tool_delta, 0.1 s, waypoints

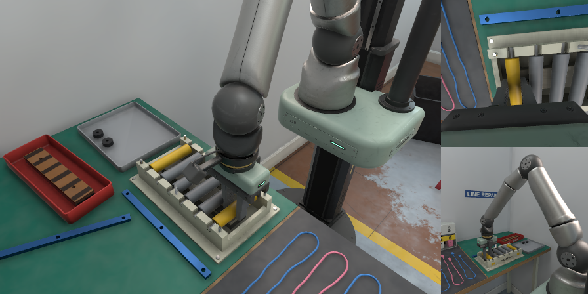R 23 496 414, 0 100 0, -69 0 72, 23. Base. Camera 539, -1 64 77, 100 1 0

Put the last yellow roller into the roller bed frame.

R500500498500500501506 B500500500
